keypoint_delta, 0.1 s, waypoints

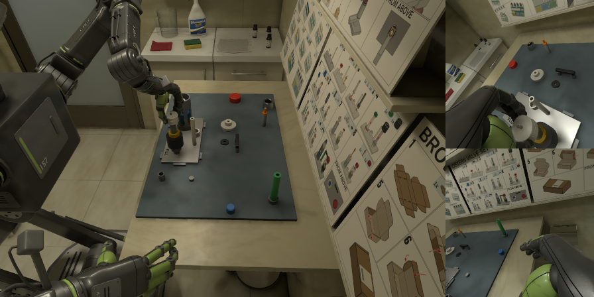R -156 494 279, 1 57 82, 100 1 -2, 96, tips 15 -12 123, 21 106 124, 4 106 125, -13 107 122, -28 104 102. L -155 503 709, 2 100 -2, -54 -1 -84, 33, tips 15 -20 124, 23 -69 126, 6 -68 125, -10 -42 56, -22 -41 51. Base. Camera 674, 0 67 74, 100 0 0

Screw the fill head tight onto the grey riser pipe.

R500499501500502499500502499t500500500 L500508501508500510492500486t501488498i500505499m500505498r500500500l501501501 B500501500
